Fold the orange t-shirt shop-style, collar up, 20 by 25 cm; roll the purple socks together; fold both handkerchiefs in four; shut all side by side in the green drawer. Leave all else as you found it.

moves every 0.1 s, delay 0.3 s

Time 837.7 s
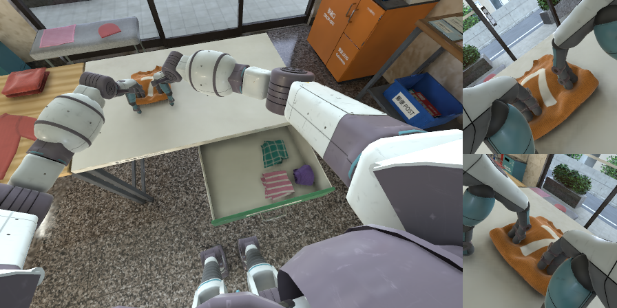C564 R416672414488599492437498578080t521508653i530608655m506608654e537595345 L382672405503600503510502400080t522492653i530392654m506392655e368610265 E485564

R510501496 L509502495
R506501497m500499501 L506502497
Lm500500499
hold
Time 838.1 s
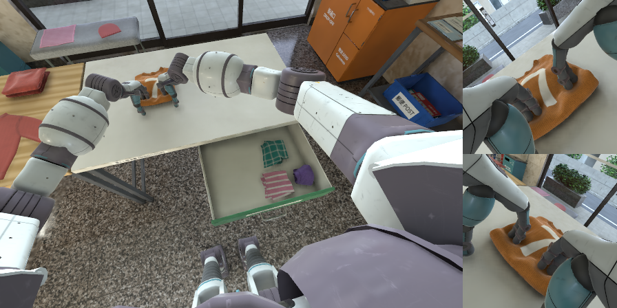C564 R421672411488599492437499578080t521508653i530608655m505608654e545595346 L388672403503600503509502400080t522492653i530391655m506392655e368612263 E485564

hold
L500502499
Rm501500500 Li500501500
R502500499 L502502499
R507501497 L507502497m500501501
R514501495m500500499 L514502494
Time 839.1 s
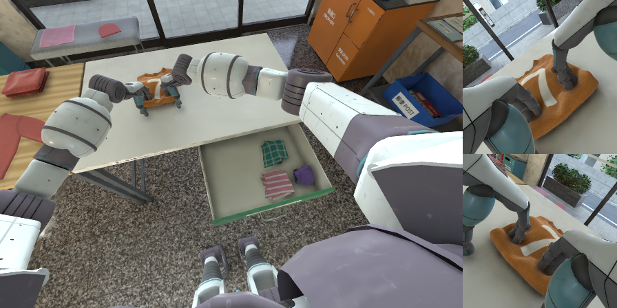C564 R425672410488599492437499578080t521508653i530608655m506608655e551596346 L392672401503600502509502400080t522492653i530392655m506391654e369613261 E485564

R528501489e531498497 L529502489
R528501489m499499500 L529502488
R529500490 L530502488
R529501489 L530502488
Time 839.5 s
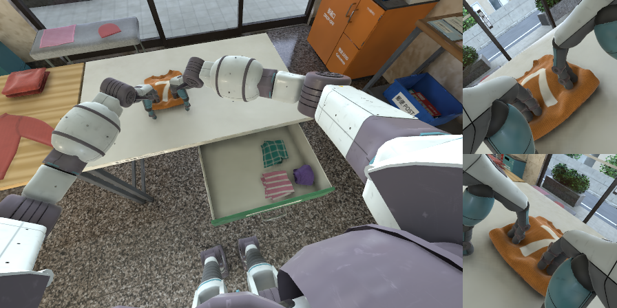C564 R437672405488599492437498578080t521508653i530608655m506609654e563597344 L403672397503600503509502400080t522492653i530392655m506392655e371617259 E485564

R529501489 L530501489
R529501489 L530502489e506506500
R529500489m500499501 L530502489m501500500
R529501489e528494493 L530501488
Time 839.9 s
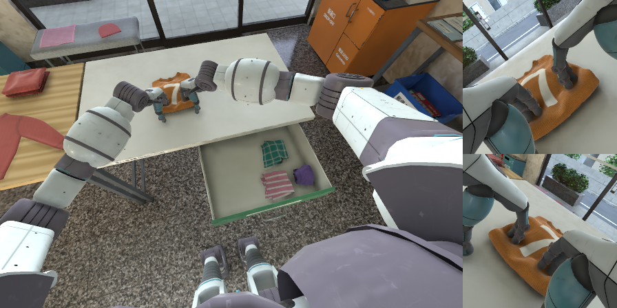C564 R449672401488599492437498578080t521508653i530608655m505608654e577597342 L416672392503600503509502400079t522492653i530392655m506392654e374620257 E485564

R528501489 L530501488m500499500
R529501490 L530501489
R529502489 L530502489
R529501490 L530502489
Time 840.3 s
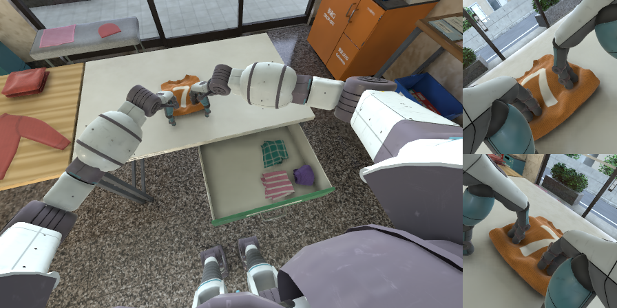C564 R462672396488599492437499578080t521508653i530608655m505608655e590596338 L428672387503600503509502400080t522492653i530392655m506392654e377623256 E485564

R529501489 L530501489
R529501489m501500499 L529501488
R529501489e525490490 L530501488
R528501488 L529501488i500500499
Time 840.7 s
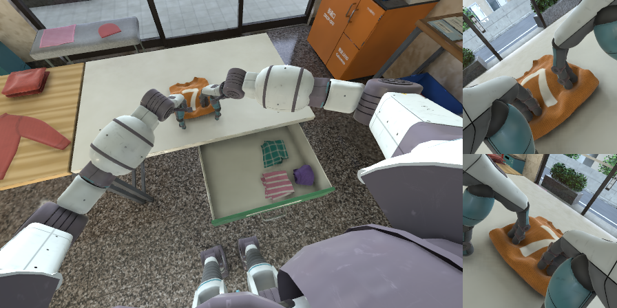C564 R474672391488599492437498578080t521508653i530608655m505608655e602594333 L441672382503600502509502400080t522492653i530392655m506391654e382627256 E485564

R528501488 L529501488
R529502488 L529502487e512507502
R528501487m499499500 L529501487m501501501
R526500485500500500500 L528501485i500500501
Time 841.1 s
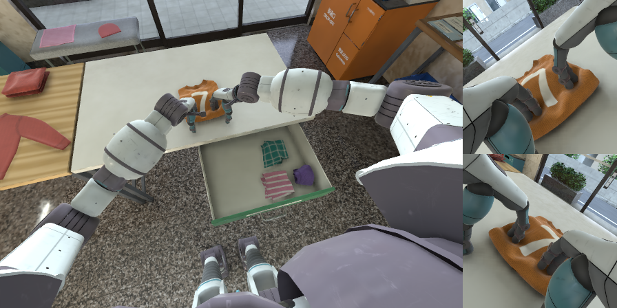C564 R486672386488599492437498578080t521508653i530608655m506609654e613590328 L453672377503600502509502400080t522492653i530392655m506391654e387631256 E485564

R523501481 L524501481
R520502478500500500500m500499501 L520501477501500500500
R517502475501500501500 L517502474502500500500
R514503474503501503500 L515503474504500500500e500507481
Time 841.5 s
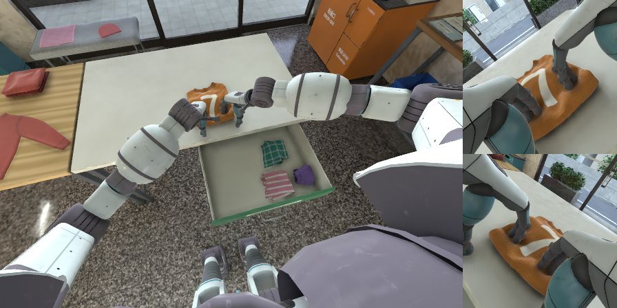C564 R498672380488599493437498578080t521508653i530608655m506609654e624587322 L465672372503600502509502400080t522492653i530392654m506392655e393635256 E485564

R510504478506501505500 L510504478507500501500m500501500
R507506483507501506500 L506506482509500501500
R505507486508502506500e512509477 L504507486510500501500m500501499
R503507488508502507500 L503506488511500501500
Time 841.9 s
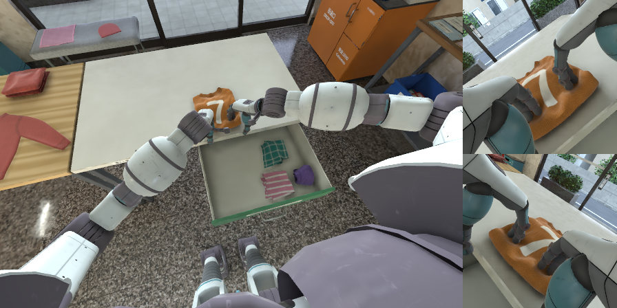C564 R506672370486599495438495578080t521508653i530608655m506609655e633586313 L473672362503600506510506401080t522492653i530392655m506391655e394638249 E485564

R502507488508501507500 L503507488511499501500
R503507487509501507500m500499499 L503508487511499501500m499500500
R503506488509502507500 L503506488511500501500
R503507488508502507500 L503506488511500501500
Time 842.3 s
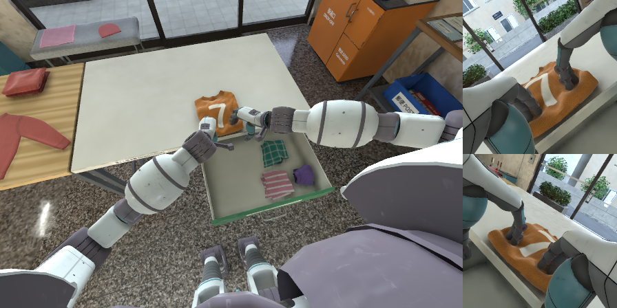C564 R508674365477597507441480578080t521508653i530608655m506608655e639590303 L475674356501598521509521403080t522492653i530392655m506392654e394641239 E485564

R502507490508502507500m500499500 L502506490511499501500m500501500
R502507491507501506500 L502506491509499501500
R502505493506501504500 L502505492507500500500
R502504495505501503500 L501504494506500500500e499501490
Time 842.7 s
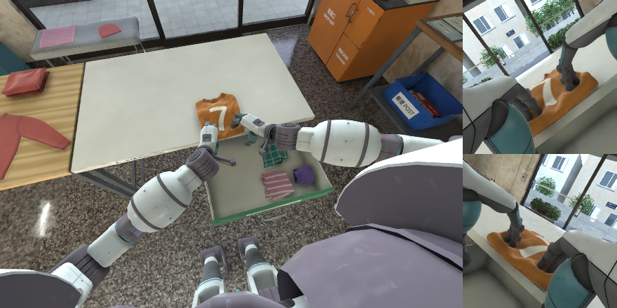C564 R508676360467592519445464576080t521508653i530608655m506608654e642598290 L476676352500593536510536407080t522492653i530392655m505391654e394644228 E485564

L500503497e499500496
Le500500499
hold
hold
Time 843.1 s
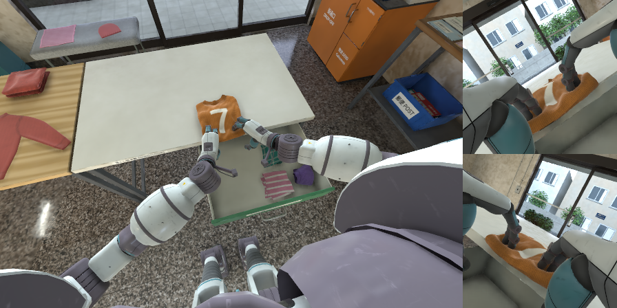C564 R509678357461588528449454572080t521508653i530608655m506608654e642605278 L477678349499588547510547412080t522492653i530391655m506391654e395645221 E485564

Rm500500501
hold
hold
hold
